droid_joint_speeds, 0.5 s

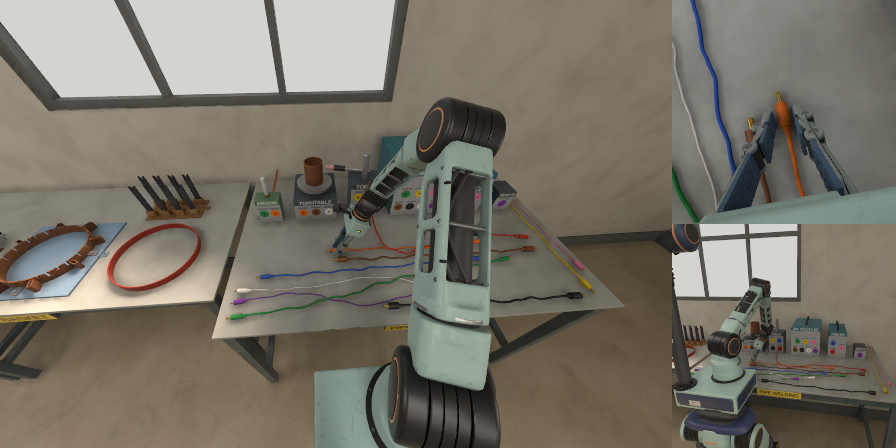R joints 16 49 17 101 21 36 -113, 528 87 805, -1 42 -91, 100 1 -1, 26. Torso joints 344. Base. Head -4 46. Camera 0 129 1482, 69 -5 -72, -7 -100 0

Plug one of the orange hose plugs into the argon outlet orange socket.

[0.00, 0.00, 0.00, 0.00, 0.00, 0.00, 0.00, 1.00, 0.000, 0.000, 0.000, 0.000, 0.00, 0.00]
